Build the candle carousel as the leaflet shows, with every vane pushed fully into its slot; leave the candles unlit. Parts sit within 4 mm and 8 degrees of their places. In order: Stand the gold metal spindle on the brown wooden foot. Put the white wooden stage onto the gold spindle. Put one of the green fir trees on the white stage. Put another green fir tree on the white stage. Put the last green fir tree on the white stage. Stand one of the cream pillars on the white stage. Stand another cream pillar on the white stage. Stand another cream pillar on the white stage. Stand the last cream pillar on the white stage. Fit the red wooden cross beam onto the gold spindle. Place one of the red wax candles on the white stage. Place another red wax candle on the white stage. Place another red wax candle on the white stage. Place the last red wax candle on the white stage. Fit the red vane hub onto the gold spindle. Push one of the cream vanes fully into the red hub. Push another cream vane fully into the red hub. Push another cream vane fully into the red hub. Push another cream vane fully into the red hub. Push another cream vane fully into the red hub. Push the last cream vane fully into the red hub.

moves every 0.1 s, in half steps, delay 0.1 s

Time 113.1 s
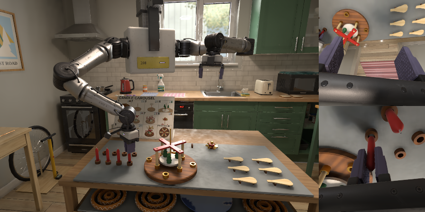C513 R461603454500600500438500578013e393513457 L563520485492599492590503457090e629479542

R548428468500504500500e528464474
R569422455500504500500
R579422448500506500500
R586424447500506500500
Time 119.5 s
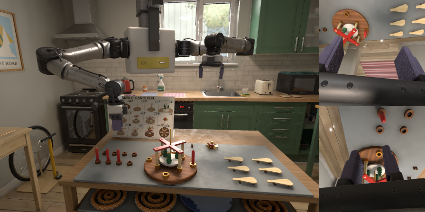C513 R447573448500600499492501600036e375496461 L563520485492599492590503457090e629479542

R400566536500520500500
R408574536500520500500
R427570529500518500500
R446558520500514500500
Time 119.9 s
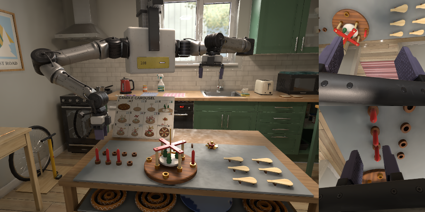C513 R426588456500600500507500600036e361497475 L563520485492599492590503457090e629479542

R472548512e500508503
R490540504500502500500
R499522499
hold
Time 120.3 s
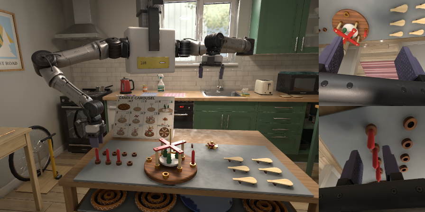C513 R420598458500600500511500599036e360499477 L563520485493599492590503457090e628479542

hold
hold
R501516499
R503534497
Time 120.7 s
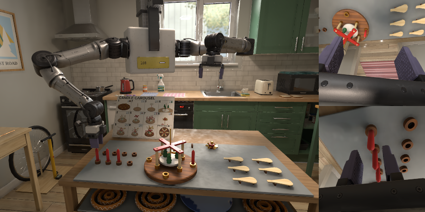C513 R420598458500600500511500599036e360499477 L563520485492599492590503457090e628479542

R504542499
R503542500
R500534500
R500522500
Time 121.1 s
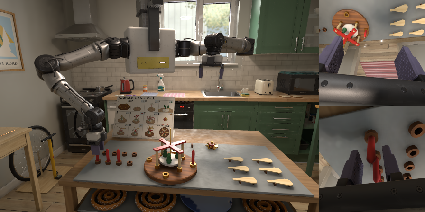C513 R421607457500600500511500599036e364504475 L563520485493599492590503457090e628479542

R500510500
hold
R500500500
R500500500500500500471
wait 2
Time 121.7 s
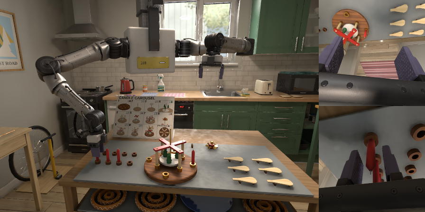C513 R421609457500600500511500599036e365506474 L563520485492599492590503457090e628479542

hold
hold
hold
hold
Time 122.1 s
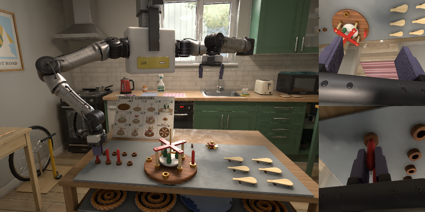C513 R421609457500600500511500599013e365506474 L563520485492599492590503457090e629479542

hold
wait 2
R500488500
R500474500
R500462500
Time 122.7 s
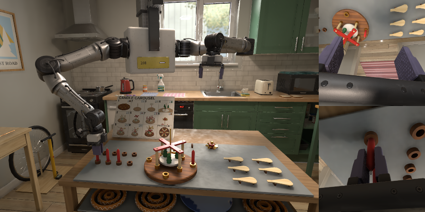C513 R421608457500600500511500599013e364505474 L563520485493599492590503457090e629479542

R503454503
R520440517501494501500
R544430532501486501500
R578440537500484500500
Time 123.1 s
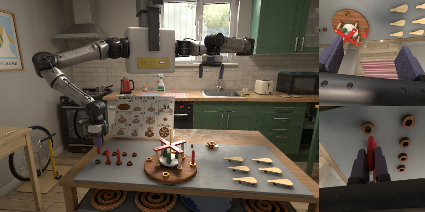C513 R424596460499600500508500600013e361501476 L563520485492599492590503457090e629479542

R604458534500486500500e553516451
R622474527501486499500
R627484518501484499500
R629492517500486500500
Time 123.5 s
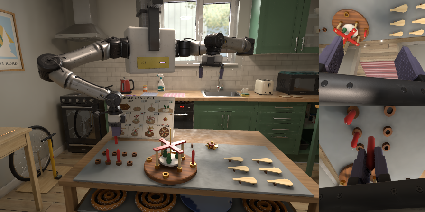C513 R447587466500600500497500600013e371503467 L563520485493599492590503457090e628479542

R629494514500488500500
R627498513500488500500e621532453
R629498511499488499500e625526461
R629500511499488499500e627526473
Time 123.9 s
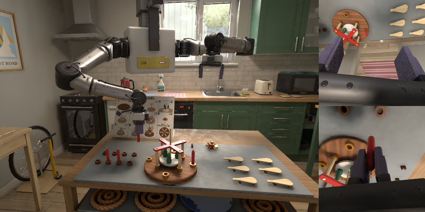C513 R475586469500600500487500599013e396512455 L563520485493599492590503457090e628479542

R627504510501488499500e627524485
R626508509500488500500
R622512507500488500500
R600524503499490499500
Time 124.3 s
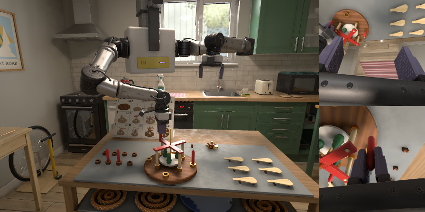C513 R503587471499600500478500598013e424517451 L563520485493599492590503457090e628479542

R574536496499492499500
R538538495500494500500
R514532497
R500528497
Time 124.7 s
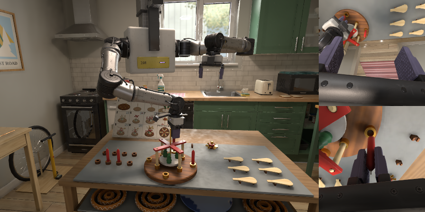C513 R517595471499600500472500596013e441522454 L563520485493599492590503457090e628479542

R499524499
R499514499
hold
hold
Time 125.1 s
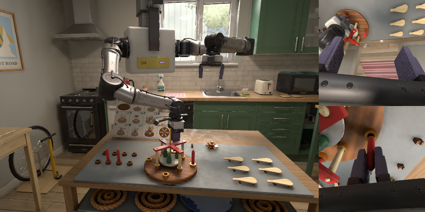C513 R517599471500600500473500596013e442525456 L563520485493599492590503457090e629479542

hold
R500500500
R500504500
R500508500
R500510500
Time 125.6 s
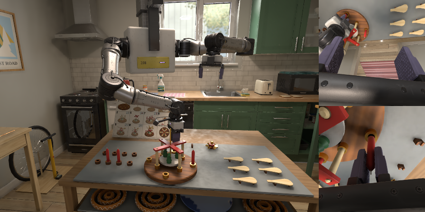C513 R517599471499600500473500596013e442525456 L563520485492599492590503457090e629479542

R500510500
R500510500
R500510500
R500510500
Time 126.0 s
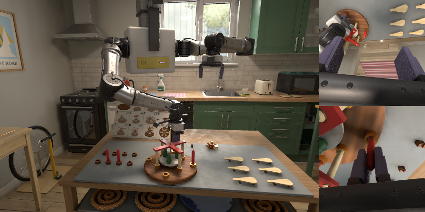C513 R517601471500600500473500596013e442526457 L563520485493599492590503457090e629479542

R500510500
R500510500
R500510500
hold
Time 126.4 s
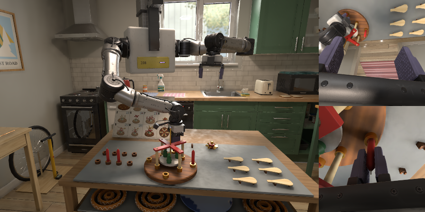C513 R517604471499600500473500596013e443527457 L563520485493599492590503457090e629479542

R500500500
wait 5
R500500500500500500515
hold
hold
hold
hold
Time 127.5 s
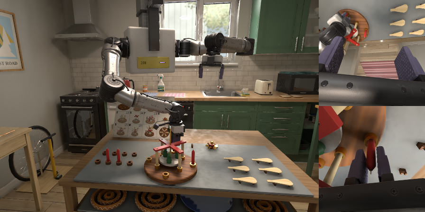C513 R517604471500600500473500596023e443527458 L563520485492599492590503457090e629479542

hold
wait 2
R499480501
R499458501
R494438497500502500500
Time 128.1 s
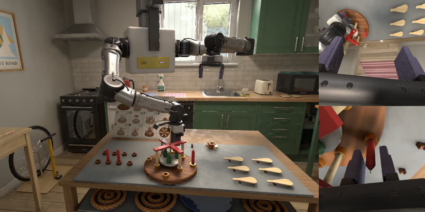C513 R517602471500600500472500596028e442527457 L563520485493599492590503457090e629479542

R482426496500506500508
R449424492500520500500
R418434487500532500500
R394460483500528500500e392470487
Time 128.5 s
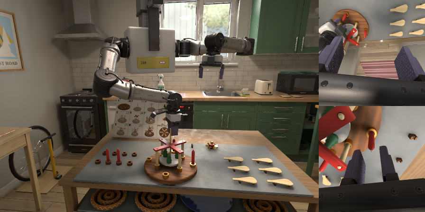C513 R512587470500600500480500598028e435520452 L563520485493599492590503457090e628479542

R382484480500520500500
R377500480503516500500
R377506480503514500500
R377510477500512500500
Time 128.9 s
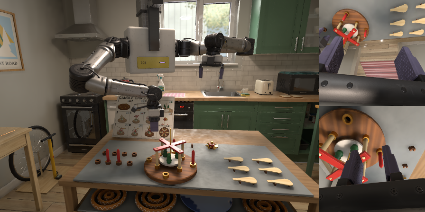C513 R487581466500600500497500600036e409514452 L563520485492599492590503457090e629479542

R378512476499510501500
R380514477501512501500e394466539
R381516479500512500500e400462545
R380518477500510500500
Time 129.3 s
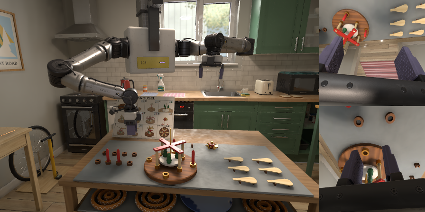C513 R460584461500600500506500600036e384509460 L563520485492599492590503457090e629479542

R388524480500506500500
R415538484
R449548489
R477546495
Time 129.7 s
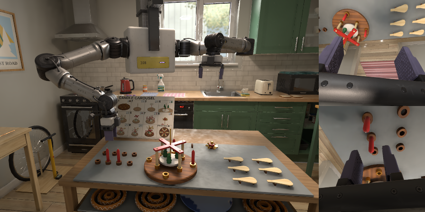C513 R437590457501600500511500599036e367503471 L563520485492599492590503457090e629479542

R491538497
R497522500
hold
hold
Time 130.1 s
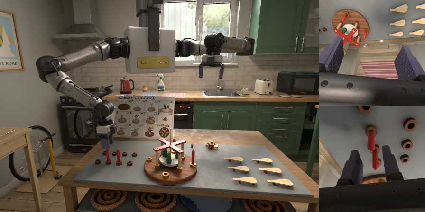C513 R433598456501600500511500599036e367506472 L563520485493599492590503457090e628479542

R504514499501502501500
R507532499
R506542500499502501500
R503542500
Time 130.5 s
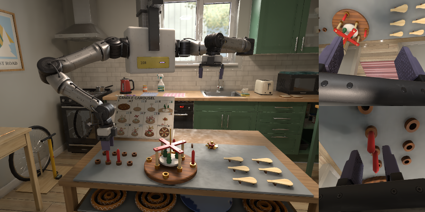C513 R434601456500600501512499599036e369508471 L563520485493599492590503457090e628479542

R500534500500500500500
R500522500e511506494
R499510499
hold
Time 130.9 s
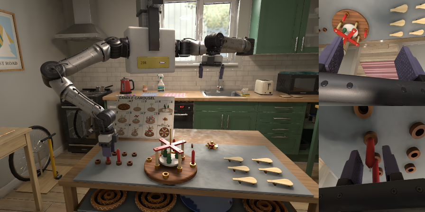C513 R435609456500600500512500599036e372511470 L563520485493599492590503457090e628478542

R500500500
R501500501500500500471
hold
hold
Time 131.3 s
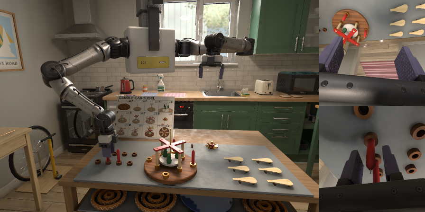C513 R434609456500600500512500599036e373511470 L563520485493599492590503457090e629478542

hold
hold
hold
hold
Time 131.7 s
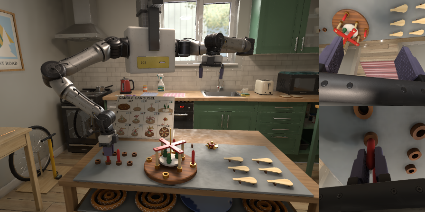C513 R435609456500600500512500599013e373511470 L563520485492599492590503457090e629478542

hold
R500488500
R500474500
R499462499
R501452496
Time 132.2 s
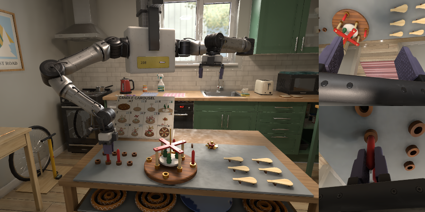C513 R434605456500600500512500599013e372510470 L563520485492599492590503457090e629478542

R517434483500494500500
R535420470500490500500
R566424467500488500500
R594440472500488500500
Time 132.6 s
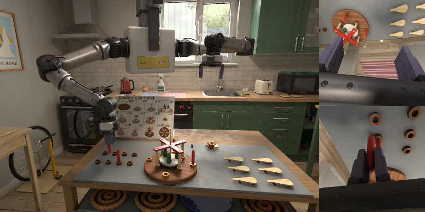C513 R440590451500600500507500600013e370504469 L563520485492599492590503457090e629478542

R616466485500490500500e584510443
R626492497e603522444
R629510506
R625520510500498500500
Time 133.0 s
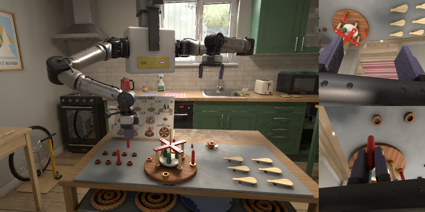C513 R465584449500600500501500600013e387506457 L563520485493599492590503457090e628479542

R599536513500496497500
R567548512500494497500
R533544507
R511534503
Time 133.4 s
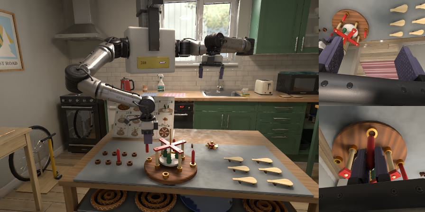C513 R485593451500600501498499600013e408515453 L563520485493599492590503457090e628479542

R501526499
R500524500
R500514500
hold
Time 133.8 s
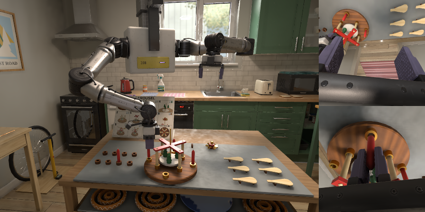C513 R486598451501600500498500600013e410519454 L563520485493599492590503457090e629479542

hold
hold
hold
R500504500500500503500
R501508499
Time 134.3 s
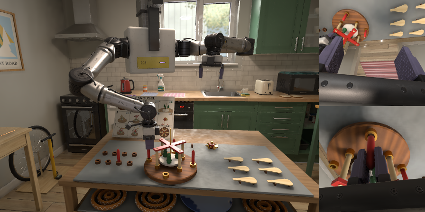C513 R485599451500600500498500600013e410519454 L563520485492599492590503457090e629479542

R503510500
R500510500
R500510500
R500510500
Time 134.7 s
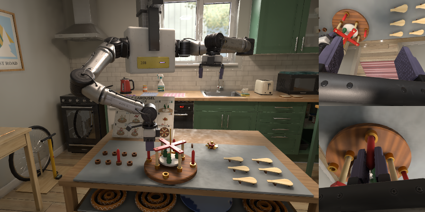C513 R486601451500600500498500600013e412520454 L563520485492599492590503457090e629479542

R500510500
R500510500e507498499
R500510500
R500508500
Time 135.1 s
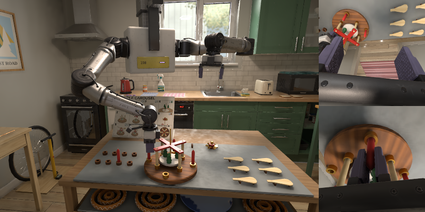C513 R486603451499600500498500600013e413521455 L563520485493599492590503457090e629478542

R499506501
hold
hold
R499502499500500500515
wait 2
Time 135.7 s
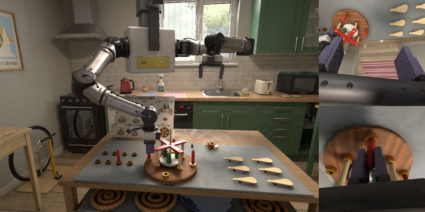C513 R486604451500600500498500600013e413521455 L563520485493599492590503457090e628478542

hold
R500500500
hold
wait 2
R500478500
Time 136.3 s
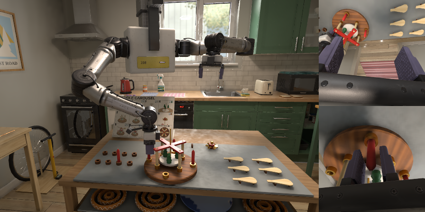C513 R486604451499600500498500600028e413521455 L563520485492599492590503457090e629478542

R499454501
R490432504
R473422510500502500508
R429444515500506500500
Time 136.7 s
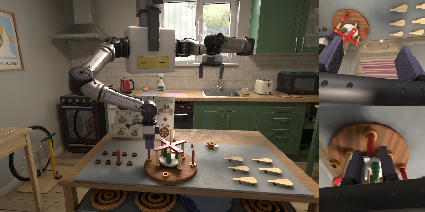C513 R485595452500600500498500600028e410517453 L563520485492599492590503457090e628478542

R388476514500510500500
R369498514501512501500e383468537
R373508510500510500500e394468542
R401526501500510500500
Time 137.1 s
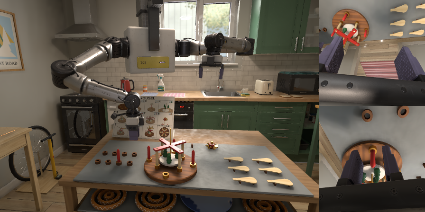C513 R464587455500600500505500600036e389509458 L563520485492599492590503457090e629479542

R431542499501510499500
R466546498501506499500
R486540497
R499524499
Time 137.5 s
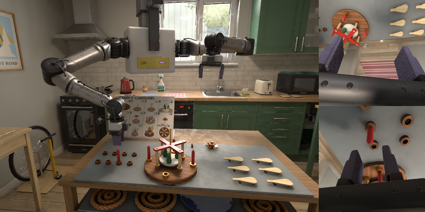C513 R447595455501600500511500599036e377508465 L563520485492599492590503457090e629479542

hold
hold
hold
R503516500
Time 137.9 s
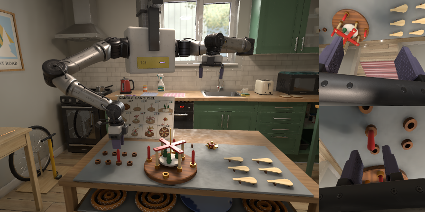C513 R447598454500600500511500599036e378510465 L563520485492599492590503457090e628479542

R504532499499502501500
R504542499
R501542499
R500534500
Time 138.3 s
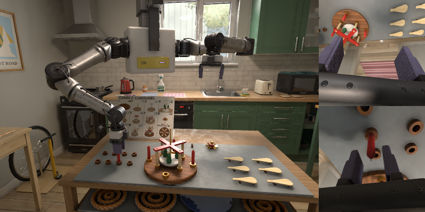C513 R448605454500600500512500599036e380513465 L563520485493599492590503457090e628479542

R500522500
R500512500
hold
hold
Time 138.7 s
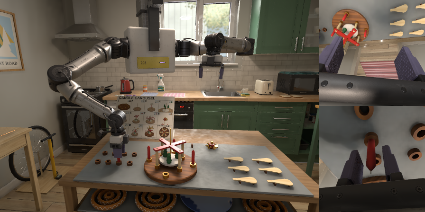C513 R448609454500600500512500599036e382516465 L563520485493599492590503457090e628479542

R500498500500500500471
hold
hold
hold
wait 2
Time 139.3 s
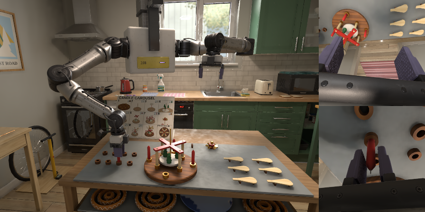C513 R448609454500600500512500599018e382516465 L563520485492599492590503457090e629479542

hold
hold
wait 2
R500488500
R500476500
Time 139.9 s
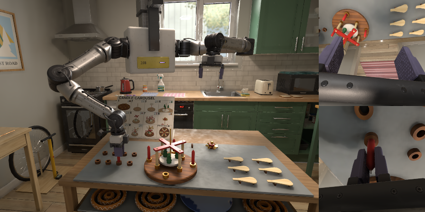C513 R448609454500600500512500599013e382516465 L563520485493599492590503457090e629479542

R499466499
R503458497
R517440489500506500500e498470487
R535430476500512500500
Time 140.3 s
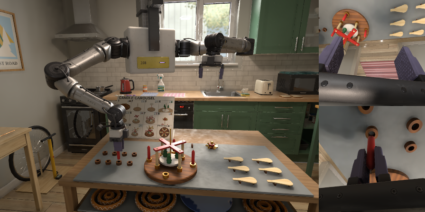C513 R448600454500600500513500599013e379513465 L563520485492599492590503457090e629479542

R565442454500510500500
R590464440501506499500
R603476432500504500500
R604482431
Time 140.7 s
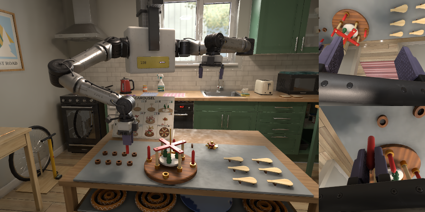C513 R464589443500600500519500598013e388509458 L563520485493599492590503457090e628478542

R604486431e604502462
R604490431500502500500
R605498432
R603508441499502499500
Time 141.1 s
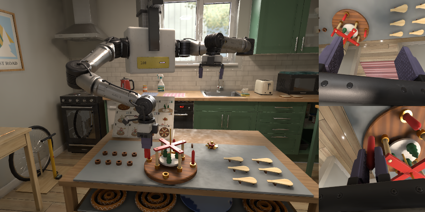C513 R487587427500600500521500598013e411511450 L563520485493599492590503457090e628479542

R583526458499504499500
R561542475499506499500
R534542488
R514532497
